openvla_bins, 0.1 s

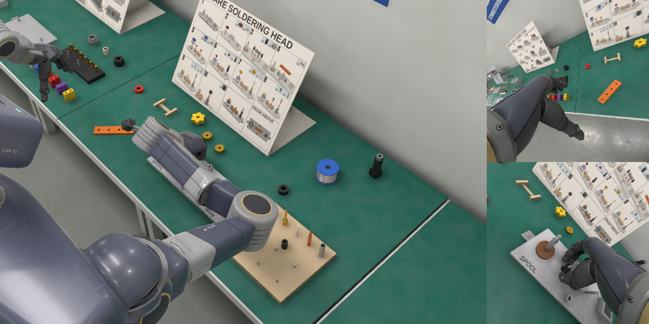R -147 7 1429, 1 67 74, 54 -63 56, 22, tips 16 28 124, 24 65 125, 6 65 125, -10 42 61, -22 40 55. L -469 -200 1396, 1 67 74, -31 71 -63, 96, tips 15 12 123, 21 -106 124, 4 -106 125, -13 -107 122, -28 -104 102. Base. Camera 1097, 0 -67 -74

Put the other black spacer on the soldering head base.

128 128 128 128 128 128 58 128 128 128 128 128 128 128 128 128 128 128 128 128 128 128 128 128 128 128 128 128 255 128 128 128 128 128 128 128 128 128 128 128 128 128 128 128 128 128 128
